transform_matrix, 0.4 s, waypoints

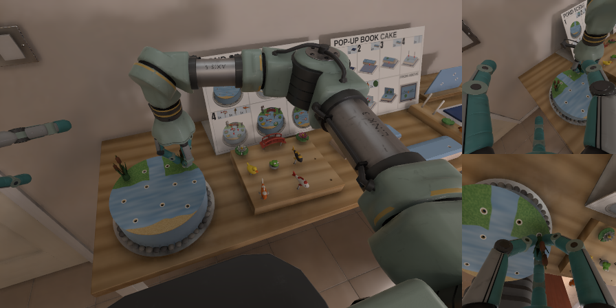R 520 -34 117, 4 -5 -100, -18 -98 4, 11, tips 0 -12 147, 12 8 146, -12 7 146. L 468 205 307, 76 -46 -46, -36 -89 28, 142, tips 0 82 147, 71 -41 147, -71 -41 147. Base. Head -19 46. Camera 102 -24 551, 65 -22 -72, -32 -95 0
right matrix: 0.984 -0.176 0.037 0.520 -0.175 -0.984 -0.047 -0.034 0.045 0.040 -0.998 0.117; gripper: 0.011; thumb: 0.000 -0.012 0.147; index: 0.012 0.008 0.146; middle: -0.012 0.007 0.146
left matrix: 0.541 -0.364 0.758 0.468 0.043 -0.888 -0.457 0.205 0.840 0.280 -0.465 0.307; gripper: 0.142; thumb: 0.000 0.082 0.147; index: 0.071 -0.041 0.147; middle: -0.071 -0.041 0.147
base: 0.000 0.000 0.000
head: -0.327 0.804

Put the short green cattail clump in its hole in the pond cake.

right matrix: 0.983 -0.177 0.038 0.519 -0.176 -0.983 -0.047 -0.034 0.045 0.039 -0.998 0.103; gripper: 0.000; thumb: 0.000 -0.003 0.142; index: 0.001 0.000 0.140; middle: -0.002 0.002 0.141
left matrix: 0.540 -0.364 0.759 0.468 0.042 -0.889 -0.457 0.206 0.840 0.279 -0.465 0.307
